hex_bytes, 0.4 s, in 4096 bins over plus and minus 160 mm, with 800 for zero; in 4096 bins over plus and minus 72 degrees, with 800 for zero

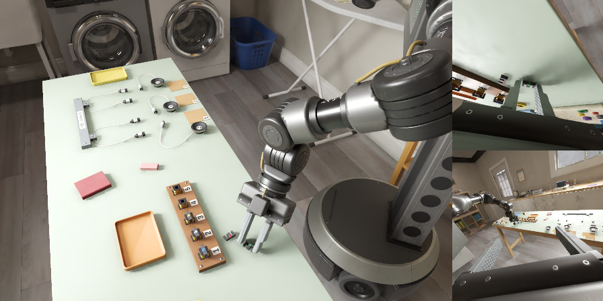R 278 339 1179, -50 14 -85, -86 3 51, 110. L 52 637 423, -35 82 -46, 80 0 -60, 29. Camera 654, 0 66 75, 100 0 0

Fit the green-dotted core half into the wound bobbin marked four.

8008008008008008000007F18027F98008077F7FF8
